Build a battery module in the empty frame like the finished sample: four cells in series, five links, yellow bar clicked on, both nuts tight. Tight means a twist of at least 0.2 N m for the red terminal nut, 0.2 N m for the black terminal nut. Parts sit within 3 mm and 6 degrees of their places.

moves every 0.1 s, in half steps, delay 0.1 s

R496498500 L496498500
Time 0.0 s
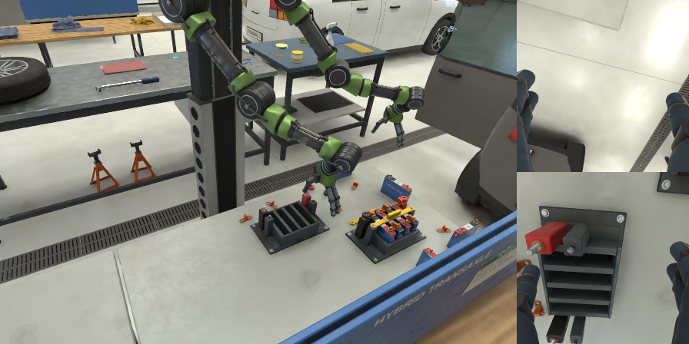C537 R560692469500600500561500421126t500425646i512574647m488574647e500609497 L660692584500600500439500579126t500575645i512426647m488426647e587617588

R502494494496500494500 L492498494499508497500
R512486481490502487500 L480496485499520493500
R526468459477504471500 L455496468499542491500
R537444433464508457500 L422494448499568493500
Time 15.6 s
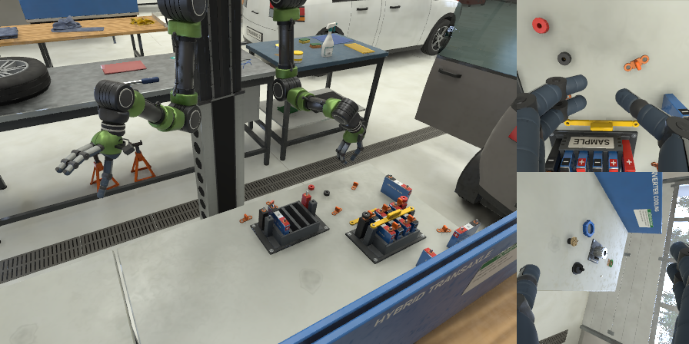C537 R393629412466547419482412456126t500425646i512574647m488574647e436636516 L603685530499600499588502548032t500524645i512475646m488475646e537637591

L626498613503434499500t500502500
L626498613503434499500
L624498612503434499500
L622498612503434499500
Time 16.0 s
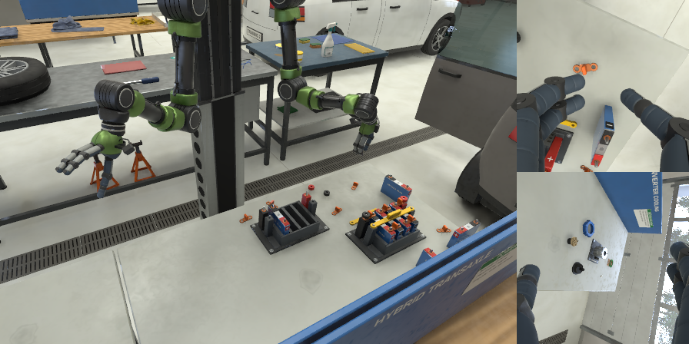C537 R393629412466547419482412456126t500425646i512574647m488574647e436636516 L623685547499600499565501576036t500527645i512474647m488474647e546635588

L618498608503436499500
L597496590503446499500
L571496569501460498500
L541498541501476498500
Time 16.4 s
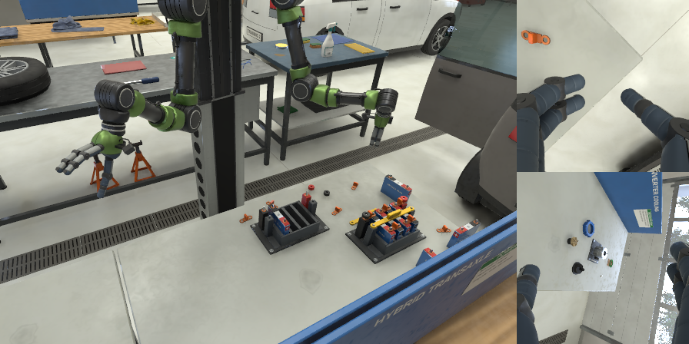C537 R393629412466547419482412456126t500425646i512574647m488574647e436636516 L640685563499600500537501593036t500527645i512474647m488474647e558632586

L519498521
hold
L500498504
hold
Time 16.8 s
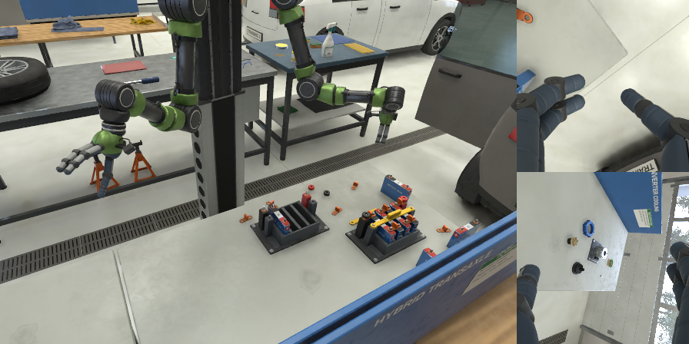C537 R393629412466547419482412456126t500425646i512574647m488574647e436636516 L644684567500600500530500595036t500527645i512474647m488474647e560631586

hold
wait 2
L497500501
hold
hold
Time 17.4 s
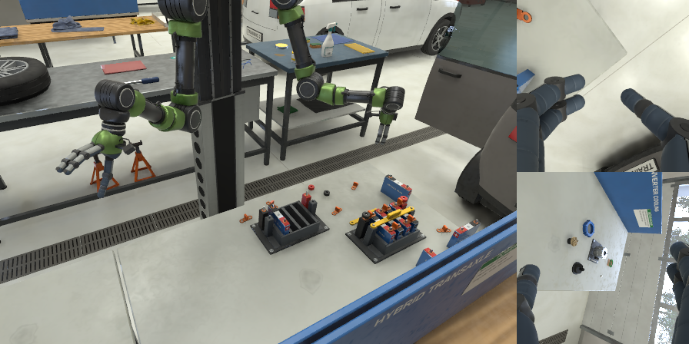C537 R393629412466547419482412456126t500425646i512574647m488574647e436636516 L644684567500600500530500595036t500527645i512474647m488474647e560631586

B501501498
B503505490
B506510479
B509516468
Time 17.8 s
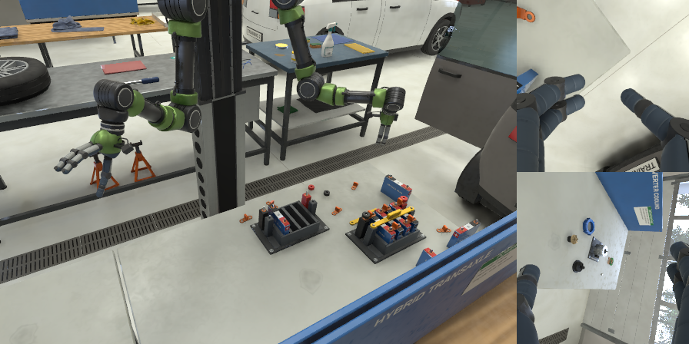C537 R389630415464547420481412457126t500425646i512574647m488574647e436636517 L645684562500600500533500595036t500527645i512474647m488474647e562631584

B512521459
B515526449
B518530441
B521533434
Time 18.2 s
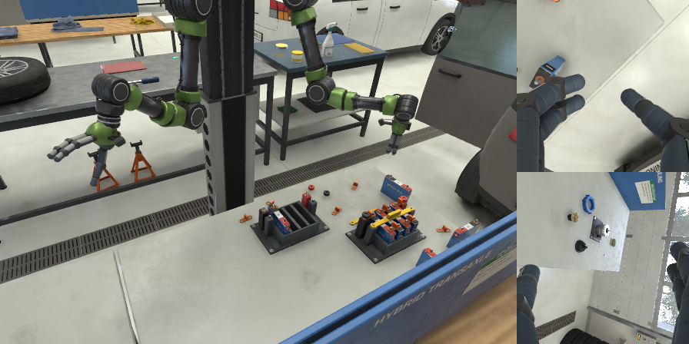C537 R379629430453547426475412460126t500425646i512574647m488574647e440636525 L653684539500600500546500589036t500527645i512474647m488474647e574631572

B523535428
B524537423
B525538420
B525539419
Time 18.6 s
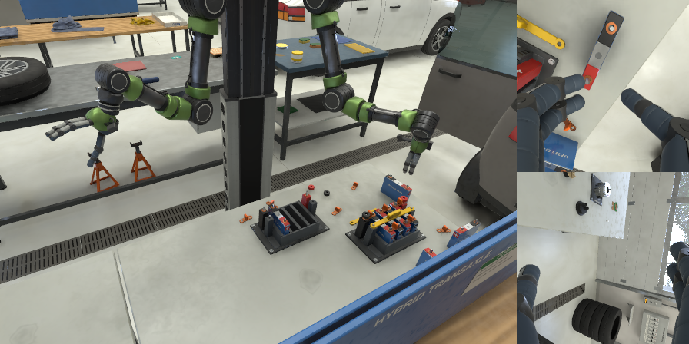C537 R366629456437547438467412466126t500425646i512574647m488574647e446636535 L658684501500600500565500576036t500527645i512474647m488474647e588631551

L499500502 B525539420
B525538421
B524537424
B522534429
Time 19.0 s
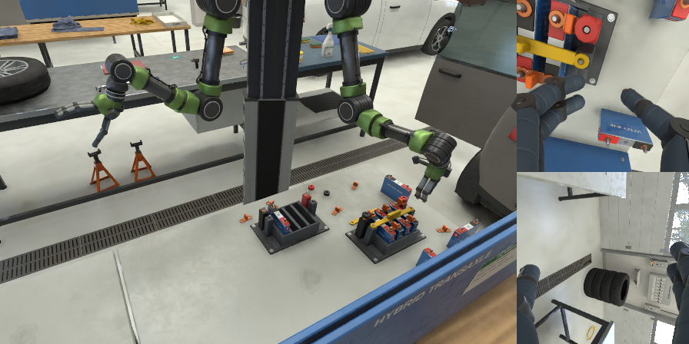C537 R360629486425547454460412475126t500425646i512574647m488574647e456636543 L653685461500600500581500559036t500527645i512474647m488474647e597631526

B520531436
B517528443
B514524451
B512520460
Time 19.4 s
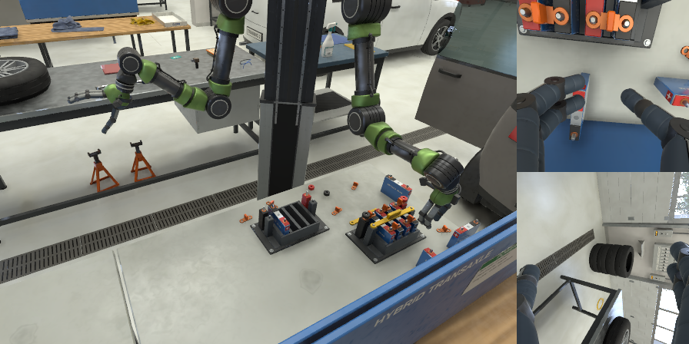C537 R359629507418547468456412482126t500425646i512574647m488574647e464636548 L644685432500600500590500544036t500527645i512474647m488474647e600631507

B509515471
B505509482
hold
hold
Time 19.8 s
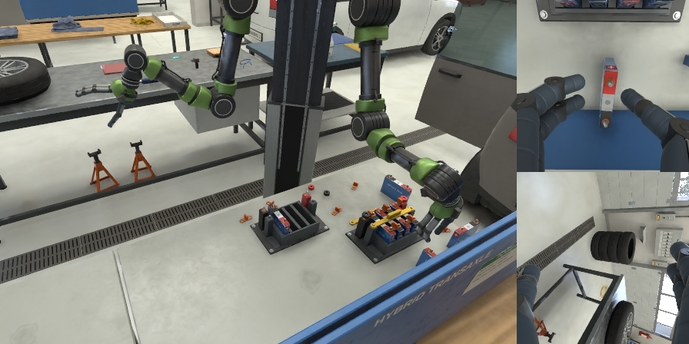C537 R360629515416547473455412485126t500425646i512574647m488574647e467636549 L640685423500600500592500539036t500527645i512474647m488474647e600631500

hold
L505506493 B500500499
L518522477
L534542454
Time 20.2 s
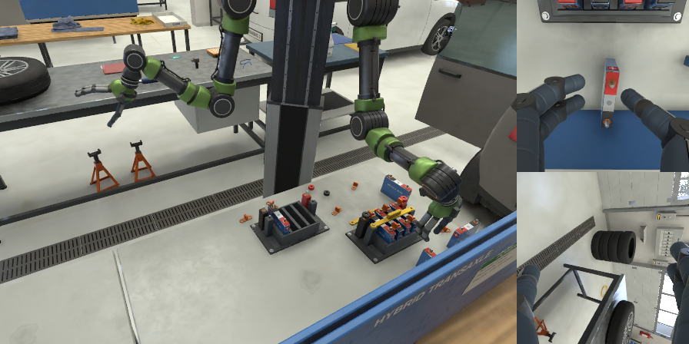C537 R359629516416547473455412485126t500425646i512574647m488574647e467636549 L640685422500600500592500539036t500527645i512474647m488474647e600631498

L547558439500498500500
L546556441
L536544454
L522524474
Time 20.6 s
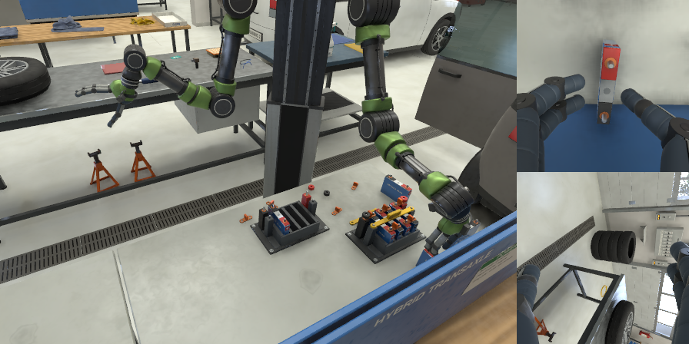C537 R360629515416547473455412485126t500425646i512574647m488574647e467636549 L647694413500600501592500539036t500527645i512474647m488474647e605626488

L511510489
hold
hold
hold
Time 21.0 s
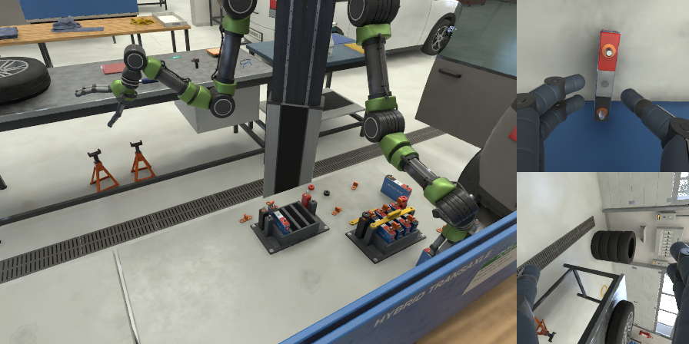C537 R359629516416547473455412485126t500425646i512574647m488574647e467636549 L648696412500600500592500540036t500527645i512474647m488474647e606624486

hold
hold
hold
L502512501
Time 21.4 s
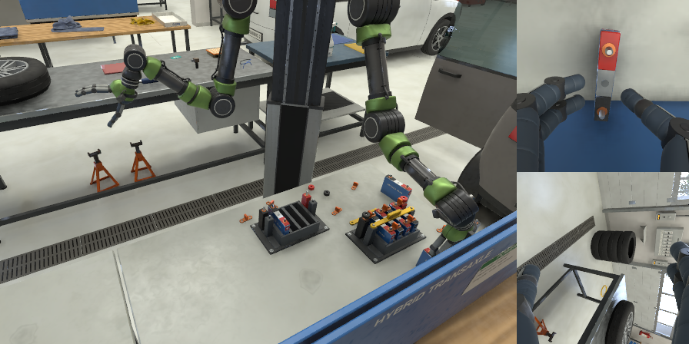C537 R360629516416547473455412485126t500425646i512574647m488574647e467636549 L648696411500600500592500540036t500527645i512474647m488474647e606624486

L504526502
L504544500
L504552500
L502554501
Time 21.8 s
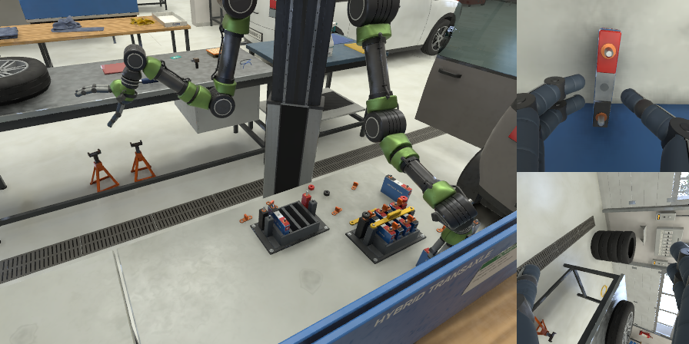C537 R359629516416547473455412485126t500425646i512574647m488574647e467636549 L649701411500600500592500540036t500527645i512474647m488474647e607623484

L502548501
L501534503
hold
hold
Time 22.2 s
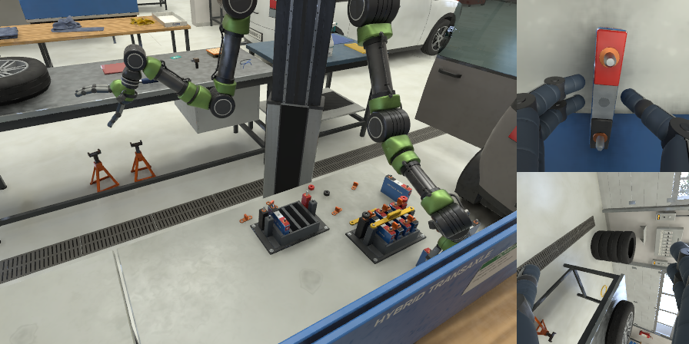C537 R360629516416547473455412485126t500425646i512574647m488574647e467636549 L649708411500600500592500540036t500527645i512474647m488474647e608621481

Lt500496500i500504500m500504500
Lt500495500i500505500m500505500
Lt500495500i500505500m500505500
Lt500495500i500505500m500505500
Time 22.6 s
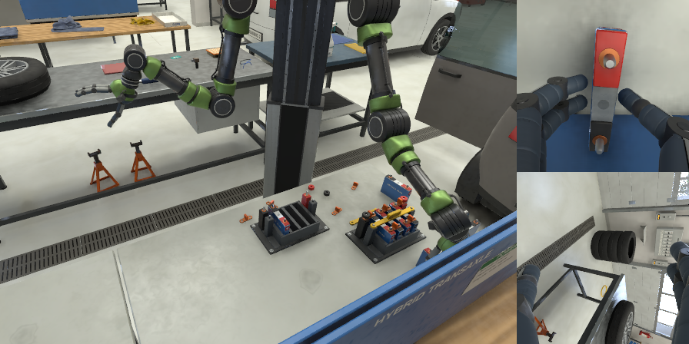C537 R359629516416547473455412485126t500425646i512574647m488574647e467636549 L649708411500600500592500540028t500523645i512478647m488478647e608621481

Lt500495500i500505500m500505500
Lt500495500i500505500m500505500
Lt500498500i500505500m500505500
Lt500501500i500505500m500501500
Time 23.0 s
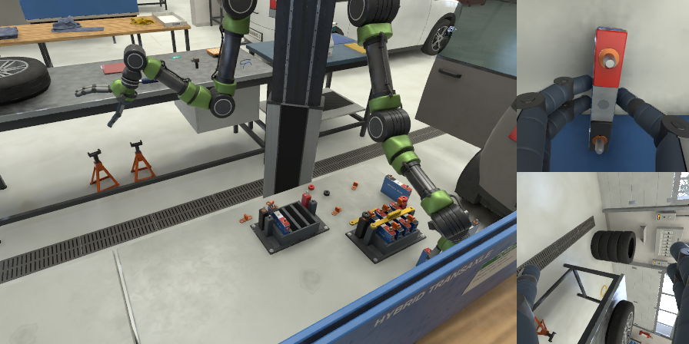C537 R360629516416547473455412485126t500425646i512574647m488574647e467636549 L649708411500600500592500540020t500520646i512483647m488483647e608621481

Lt500493497i500505498m500505498
Lt500485494i500510496m500510496
Lt500479491i500513494m500514494
hold
Li500514494
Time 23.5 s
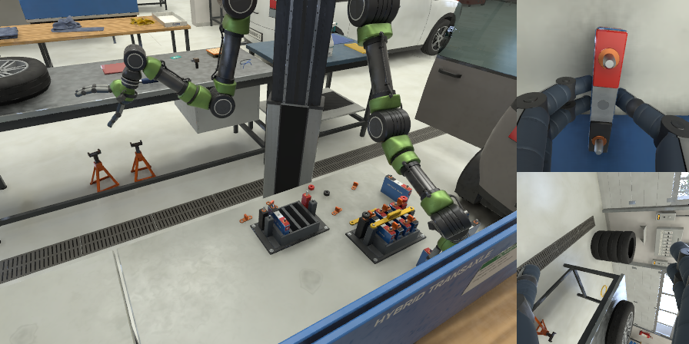C537 R360629516416547473455412485126t500425646i512574647m488574647e467636549 L649708411500600500592500540016t500517645i512484646m488484646e608621481

Lm500514494
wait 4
L499496502
hold
hold
L491482507500492500500
L479464515500480500500
L452440526498458499500
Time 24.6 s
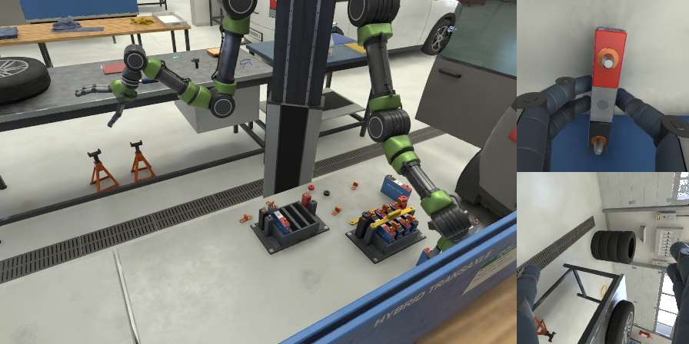C537 R360629516416547473455412485126t500425646i512574647m488574647e467636549 L648707411500600500591500541016t500517645i512484646m488484646e607622482

L429422535494438500500
L412418528477424499500
L410424514457418499500
L411434500443418502500
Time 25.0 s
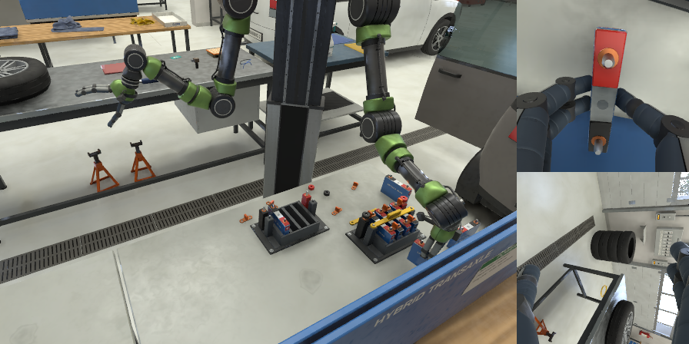C537 R360629516416547473455412485126t500425646i512574647m488574647e467636549 L638697415502600493573503568016t500517645i512484646m488484646e601628491

L414440494433418509500
L408444498434418518500
L399446508438416528500
L389448523451414540500
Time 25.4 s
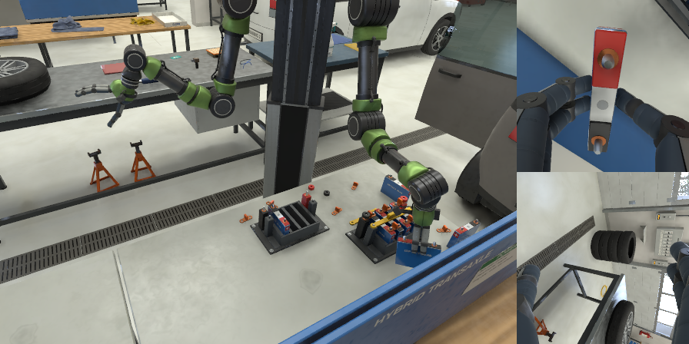C537 R359629516416547473455412485126t500425646i512574647m488574647e467636549 L624688413508592461536534587016t500517645i512484646m488484646e596634506

L381452537460412550500
L373456551474412558500t500482493
L369462565485412563500
L367470575499412565500
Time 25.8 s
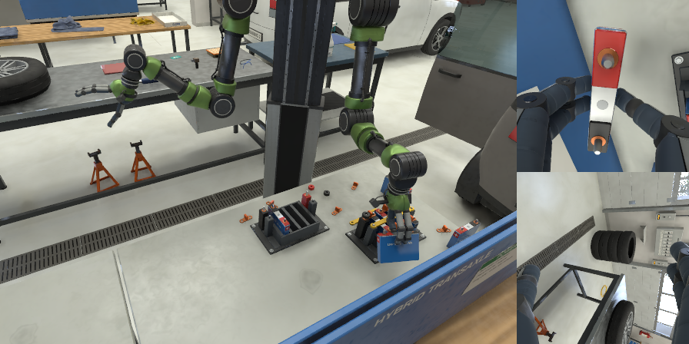C537 R359629516416547473455412485126t500425646i512574647m488574647e467636549 L605680418509584446483555582016t500517645i512484646m488484646e592637520

L370478584512412564500
L375484593526414558500
L380490602539416553500
L389492610551418543500
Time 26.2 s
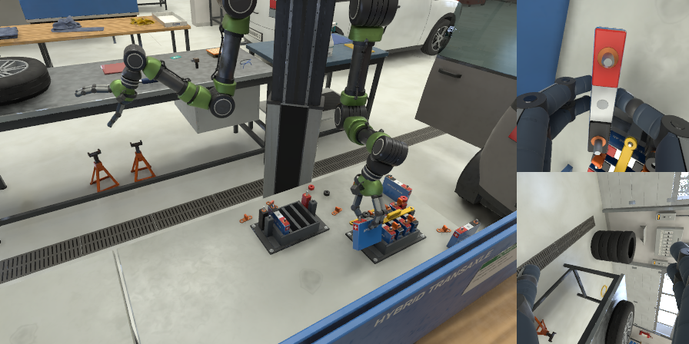C537 R359629516416547473455412485126t500425646i512574647m488574647e467636549 L584677431505589454432537563016t500517645i512484646m488484646e591637531

L395494617560420534500
L399492618560418523500
L398494616555414514500
L392504604539406510500
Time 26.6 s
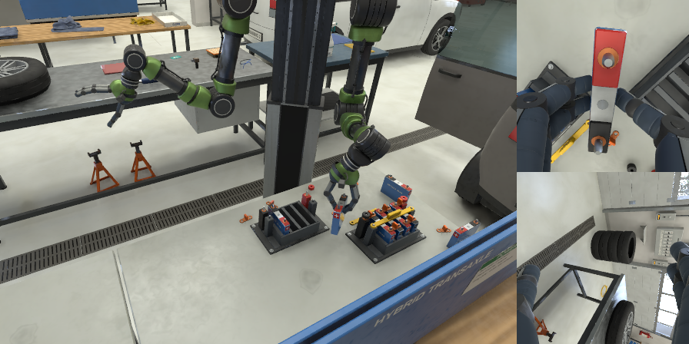C537 R359629516416547473455412485126t500425646i512574647m488574647e467636549 L567677449503599485406508532016t500517645i512484646m488484646e592637537

L384522590522400509500
L386548576508400506500
L396568563500408504500
L417570548497428503500
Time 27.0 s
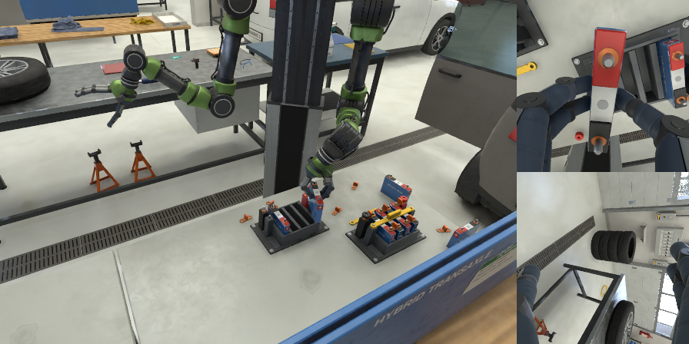C537 R359629516416547473455412485126t500425646i512574647m488574647e467636549 L550681463504600500402504480016t500517645i512484646m488484646e598636546

L441558532494448504500
L465536516
L484518508497486503500
hold
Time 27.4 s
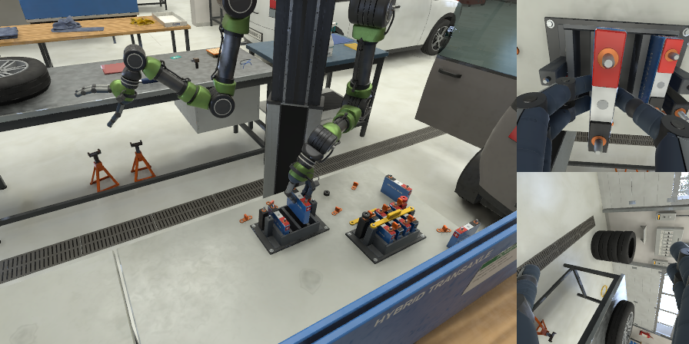C537 R359629516416547473455412485126t500425646i512574647m488574647e467636549 L540690468503600500411502454016t500517645i512484646m488484646e603635548

hold
hold
hold
hold
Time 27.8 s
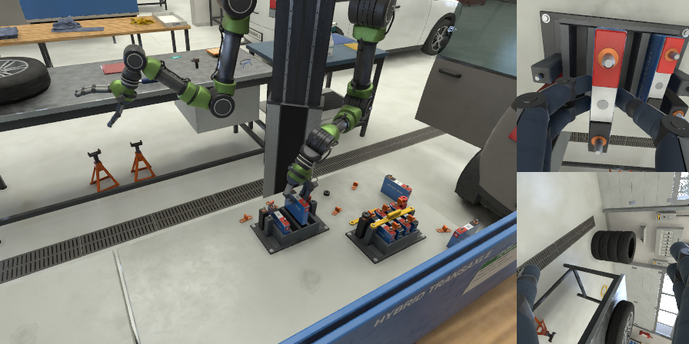C537 R359629516416547473455412485126t500425646i512574647m488574647e467636549 L540691468502600499412502453016t500517645i512484646m488484646e603635548

hold
L504498502
hold
L504498502
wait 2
L506498502496500498500
L507502503494500498500
L507510503494500498500
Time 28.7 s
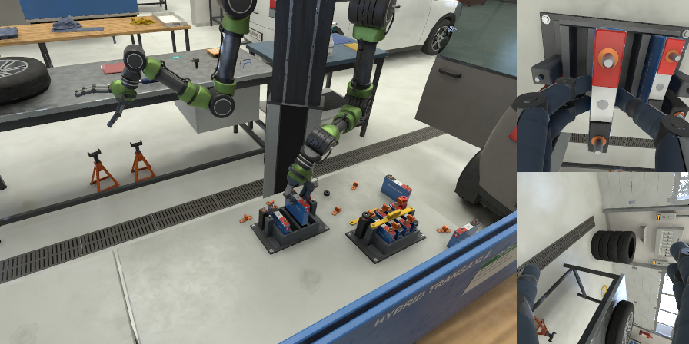C537 R359629516416547473455412485126t500425646i512574647m488574647e467636549 L540692468503600498412502453016t500517645i512484646m488484646e603635549

L506522502
L504538502
L502550501t500483493i500515493m500515494
L501556503
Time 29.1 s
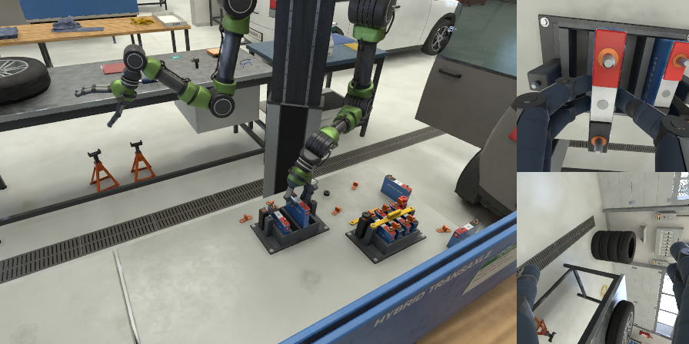C537 R359629516416547473455412485126t500425646i512574647m488574647e467636549 L540697468504600497412502453016t500517645i512484646m488484646e604635549

L504556502
L504542502
L505526498
Lt500483493i500514496m500515495
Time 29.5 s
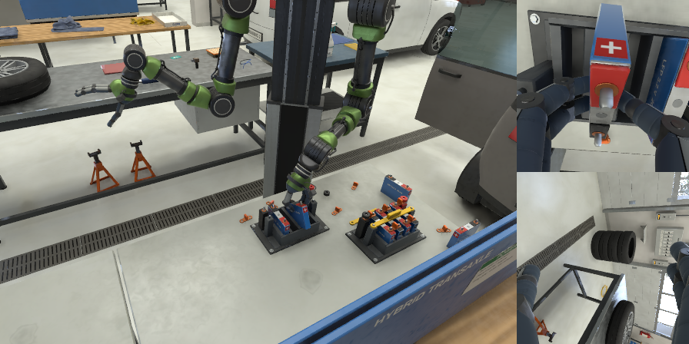C537 R359629517416547473455412485126t500425646i512574647m488574647e467635549 L540701468503600496412501453016t500517644i512484645m488483646e603635548

hold
hold
hold
L504502502
